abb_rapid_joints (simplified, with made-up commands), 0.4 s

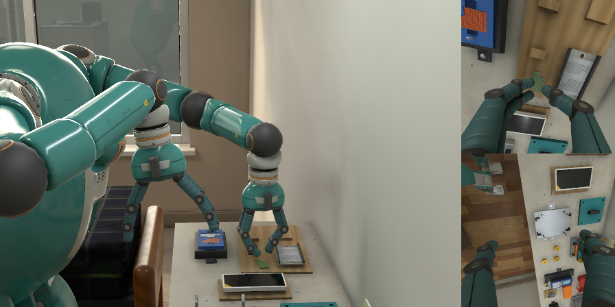R joints 42 85 -13 143 90 -99 67, 319 -297 986, 16 -4 -99, 99 -1 16, 126, tips 0 -75 146, 12 74 147, -12 74 147. L joints 87 13 -65 65 -109 91 79, 492 -73 847, 0 1 -100, 98 20 0, 11, tips 0 15 145, 12 -14 147, -12 -14 147. Torso joints 466. Camera 405 -1263 1391, 2 96 -27, 100 -1 1
T_ROB_R: MoveAbsJ [42.2,84.7,-13.4,142.6,90.0,-99.5,66.5], v10, fine, tool0;
T_ROB_R: g_MoveTo 126.1;
T_ROB_R: Set_thumb [0.0,-74.9,145.6];
T_ROB_R: Set_index [11.5,73.7,146.7];
T_ROB_R: Set_middle [-11.5,73.7,146.7];
T_ROB_L: MoveAbsJ [86.8,12.7,-64.9,65.3,-109.2,91.2,78.7], v10, fine, tool0;
T_ROB_L: g_MoveTo 11.3;
T_ROB_L: Set_thumb [0.0,14.6,145.4];
T_ROB_L: Set_index [11.5,-13.8,147.1];
T_ROB_L: Set_middle [-11.5,-13.7,147.1];
Set_torso [466.2];

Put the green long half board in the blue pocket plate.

T_ROB_R: Set_index [11.5,73.6,146.8];
T_ROB_R: Set_middle [-11.5,73.6,146.8];
T_ROB_L: MoveAbsJ [86.5,12.5,-65.1,65.0,-109.5,90.8,78.6], v10, fine, tool0;
T_ROB_L: g_MoveTo 10.6;
T_ROB_L: Set_thumb [0.0,14.1,145.7];
T_ROB_L: Set_index [11.5,-13.7,147.1];
T_ROB_L: Set_middle [-11.5,-13.6,147.1];
